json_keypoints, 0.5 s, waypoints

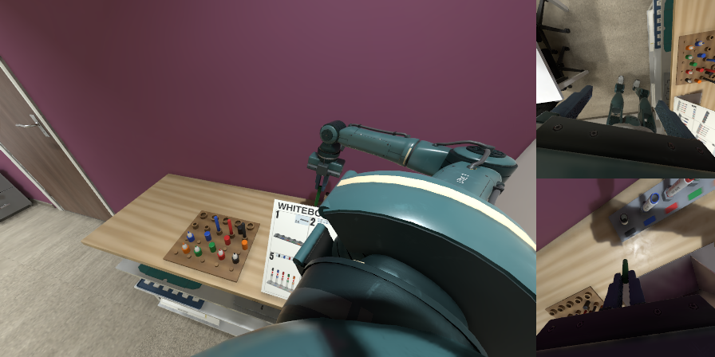R 248 -593 212, 1 1 -100, -99 -11 -1, 12. L 393 140 443, 0 0 -100, 0 -100 0, 110. Base. Head -52 36. Camera 83 -69 624, 50 -64 -59, -79 -62 0
{"right": {"points": [247.3, -593.8, 332.5, 264.0, -591.4, 212.6, 232.6, -594.8, 212.3]}, "left": {"points": [392.6, 139.8, 563.0, 392.8, 74.7, 443.0, 392.6, 204.7, 442.9]}, "base": [0.0, 0.0, 0.000], "head": [-0.907, 0.629]}

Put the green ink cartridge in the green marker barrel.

{"right": {"points": [93.2, -725.4, 359.5, 107.6, -723.6, 239.6, 79.9, -726.5, 239.4]}, "left": {"points": [392.7, 139.8, 562.9, 392.9, 74.8, 442.9, 392.7, 204.8, 442.8]}, "base": [0.0, 0.1, 0.000]}
